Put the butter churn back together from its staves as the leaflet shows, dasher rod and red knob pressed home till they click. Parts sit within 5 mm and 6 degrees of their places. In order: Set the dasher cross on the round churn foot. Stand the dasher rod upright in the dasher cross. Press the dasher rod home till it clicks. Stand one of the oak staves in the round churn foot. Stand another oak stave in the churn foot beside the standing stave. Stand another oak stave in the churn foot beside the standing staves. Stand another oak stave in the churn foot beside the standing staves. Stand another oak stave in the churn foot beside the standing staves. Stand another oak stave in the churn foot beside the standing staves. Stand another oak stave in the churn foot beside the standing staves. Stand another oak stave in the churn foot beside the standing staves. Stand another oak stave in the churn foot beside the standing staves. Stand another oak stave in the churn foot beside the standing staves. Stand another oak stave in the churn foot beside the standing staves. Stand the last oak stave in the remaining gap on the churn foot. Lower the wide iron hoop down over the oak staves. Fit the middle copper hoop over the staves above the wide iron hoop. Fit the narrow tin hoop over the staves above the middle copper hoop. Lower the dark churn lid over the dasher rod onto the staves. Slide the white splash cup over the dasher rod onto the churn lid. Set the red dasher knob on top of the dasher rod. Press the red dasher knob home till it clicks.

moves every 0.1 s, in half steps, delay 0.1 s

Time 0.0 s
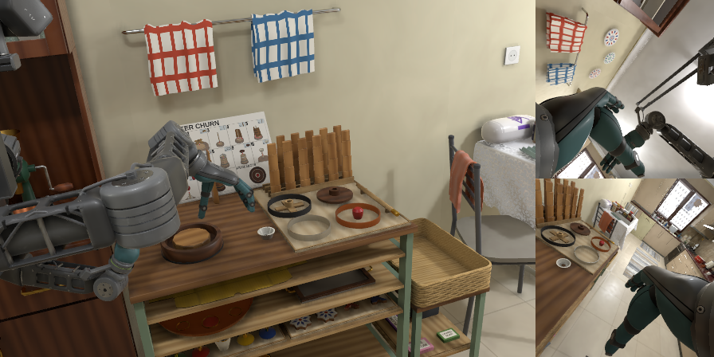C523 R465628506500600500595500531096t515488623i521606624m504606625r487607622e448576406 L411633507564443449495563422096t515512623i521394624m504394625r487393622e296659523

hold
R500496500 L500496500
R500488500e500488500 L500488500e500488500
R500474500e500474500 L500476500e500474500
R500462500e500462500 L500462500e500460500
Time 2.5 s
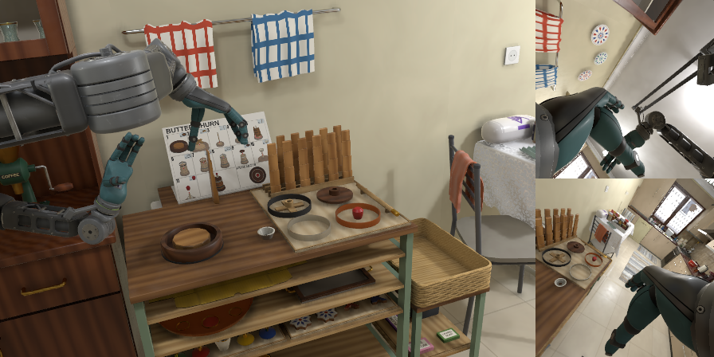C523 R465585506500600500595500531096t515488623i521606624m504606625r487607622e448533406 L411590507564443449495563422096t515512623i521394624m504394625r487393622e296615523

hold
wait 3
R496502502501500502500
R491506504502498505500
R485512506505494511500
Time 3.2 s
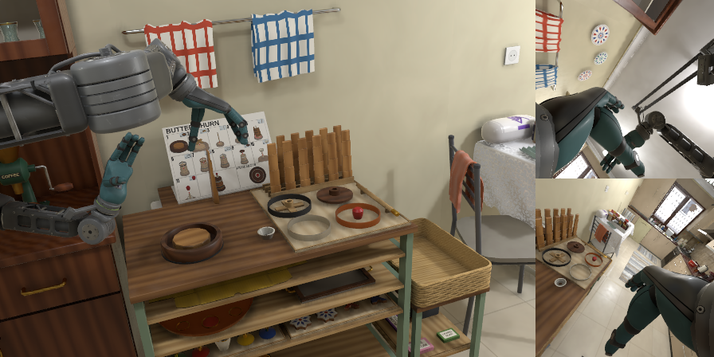C523 R465585506500600500595500531096t515488623i521606624m504606625r487607622e448533407 L411590507564443449495563422096t515512623i521394624m504394625r487393622e296616523

R481518511507492516500
R473522514511492519500e502514490
R464522518515490524500e502516490
R458522518517490528500e503518486
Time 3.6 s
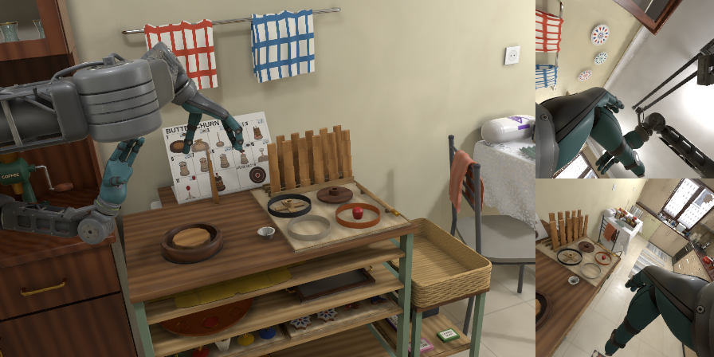C523 R461588508492600504594507535096t515488623i521606624m504606625r487607622e448536405 L411590507564443449495563422096t515512623i521394624m504394625r487393622e296616523

R451522522521488532500e503524481
R446520526525488537500e505526481
R441514526527490541500e502530479
R439504529530492544500e501532478
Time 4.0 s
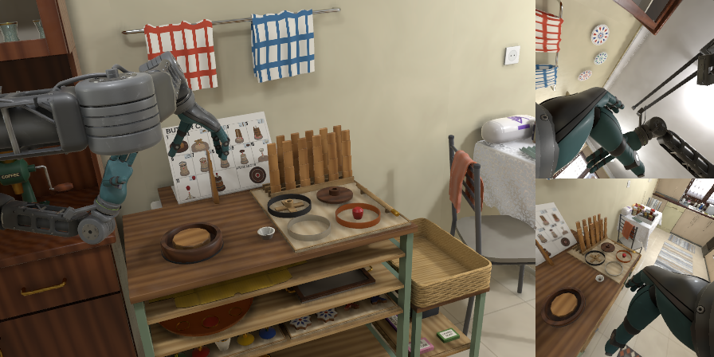C523 R450593513468593517587522545096t515488623i521606624m504606625r487607622e449540402 L411590507564443449495563422096t515512623i521394624m504394625r487393622e296615523

R439494529536494548500e500540474
R443484529541496550500e499540472
R451474528544500551500e497542473
R462462528547506553500e495544469
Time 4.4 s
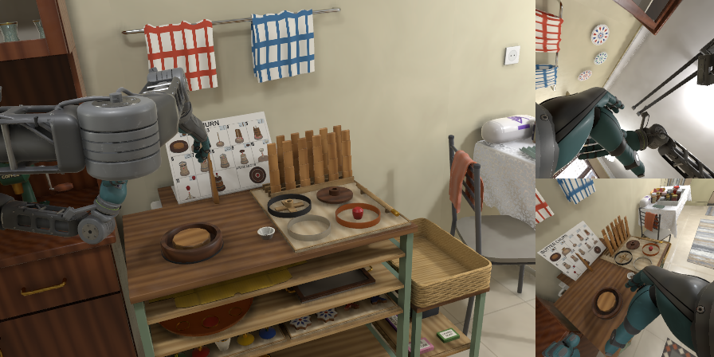C523 R436591520440572535575535556096t515488623i521606624m504606625r487607622e449547398 L411590507564443449495563422096t515512623i521394624m504394625r487393622e296615523

R476450524548512555500e493548468
R493442518551518556500e491548465
R510436513552526558500e488548464
R532434508551534563500e487548464
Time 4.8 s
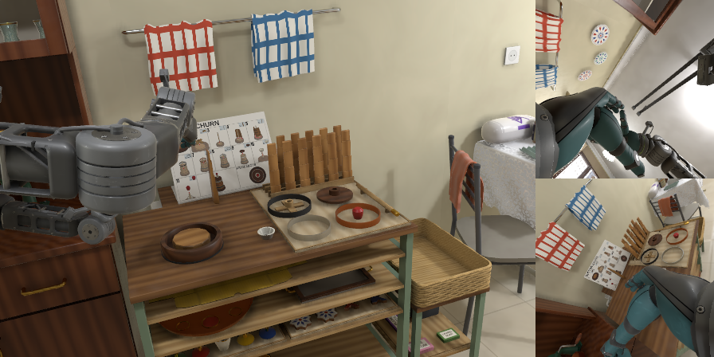C523 R430580526424530557565541565096t515488623i521606624m504606625r487607622e447556391 L411590507564443449495563422096t515512623i521394624m504394625r487393622e296615523

R552434499550540565500e483550466
R570438489548546571500e480554469
R584444476545550578500e476556471
R592458466543552588500e474560476
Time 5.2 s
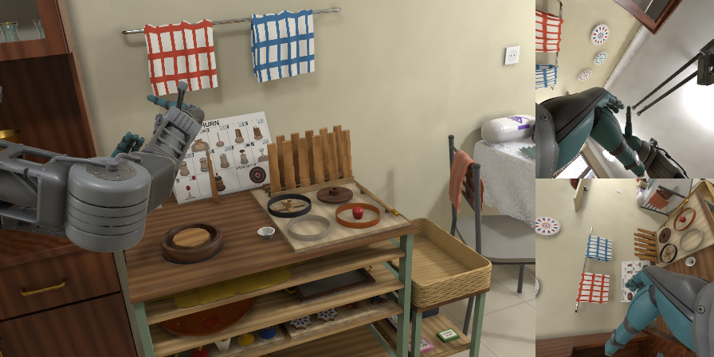C523 R440565527441475577562546563096t515488623i521606624m504606625r487607622e444566385 L411590507564443449495563422096t515512623i521394624m504394625r487393622e296615523

R600474454543554597500
R603496442544554610500
R605520426546552624500
R601552408552552639500
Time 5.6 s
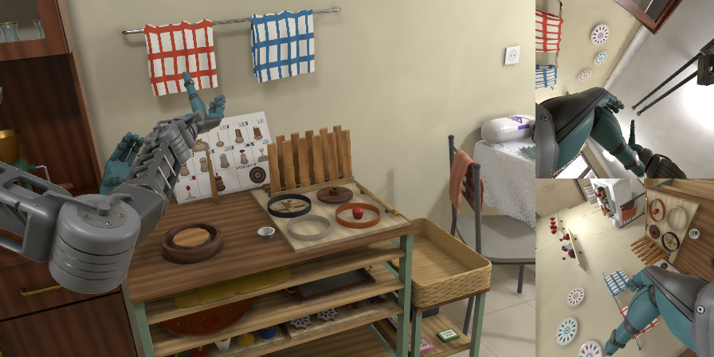C523 R459557519494435575551563559096t515488623i521606624m504606625r487607622e439578380 L411590507564443449495563422096t515512623i521394624m504394625r487393622e296616523

R591580388560552646500
R573598378564550642500
R554600378563550629500
R537594381562550612500e448542466
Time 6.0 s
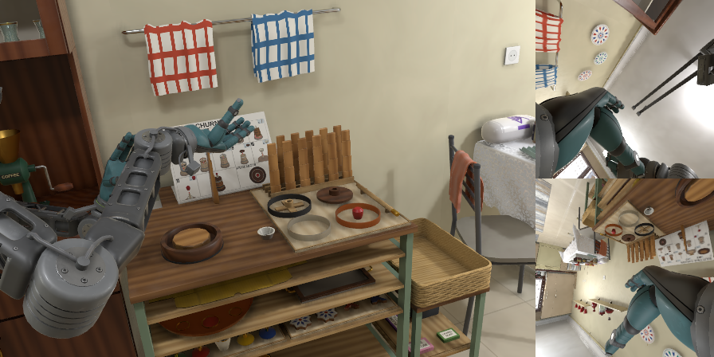C523 R484572495585457531503563577096t515488623i521606624m504606625r487607622e429591376 L411590507564443449495563423096t515512623i521394624m504394625r487393622e296616523

R523586387561550600500e453530462
R512578392559550590500e454524459
R502568399555550581500e455520461
R491560406552550573500e457516462
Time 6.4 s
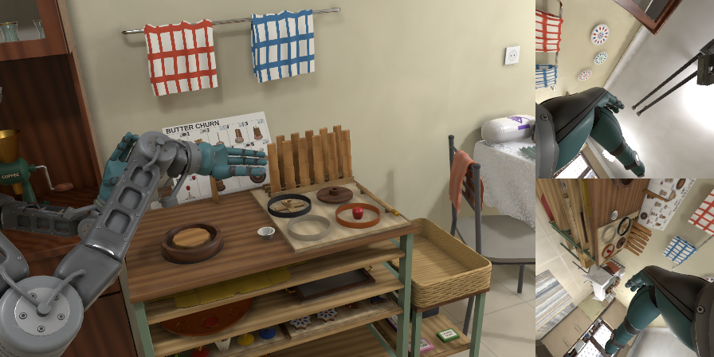C523 R489593470597523494501524597096t515488623i521606624m504606625r487607622e418598368 L411590507564443449495563423096t515512623i521394624m504394625r487393622e296615523

R485554411549550566500e460512463
R479546417546550561500e462508464
R476540425542550556500e466504467
R473532433539548553500e467502469
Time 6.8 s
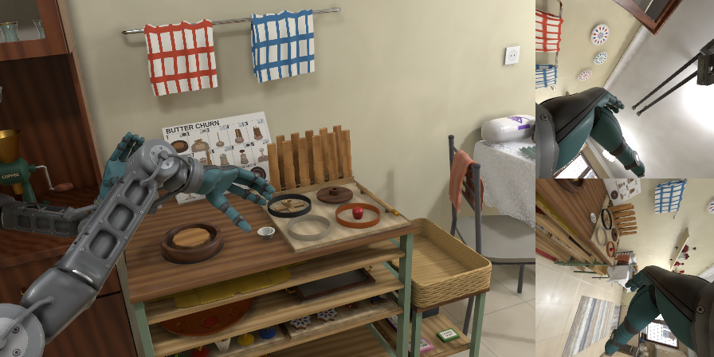C523 R485606451570569481530496595096t515488623i521606624m504606625r487607622e410601360 L411590507564443449495563423096t515512623i521394624m504394625r487393622e296616523

R471528439534546548500e468502472
R471520443529542542500e471500473
R471516449525540537500e474498474
R474512457522536534500e477496477
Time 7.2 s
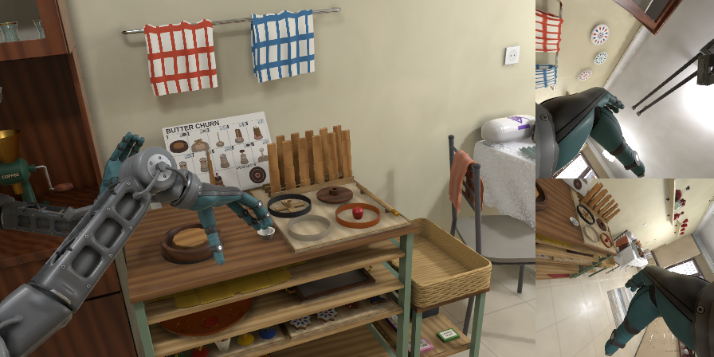C523 R478613438536592485561489578096t515488623i521606624m504606625r487607622e403601354 L411590507564443449495563423096t515512623i521394624m504394625r487393622e296615523

R475510463520532531500e480496480
R477508468516530526500e483496481
R479506472514526522500e485496485
R483502477512522519500e485496487
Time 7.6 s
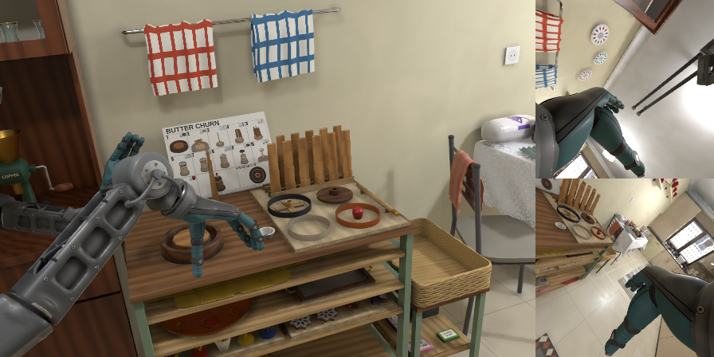C523 R472615431513599493580494560096t515488623i521606624m504606625r487607622e398600349 L411590507564443449495563422096t515512623i521394624m504394625r487393622e296616523

R488502481508516514500e489498490
R490500487505512511500e492498492
R494500492503508507500e496498495
R496500495502506504500
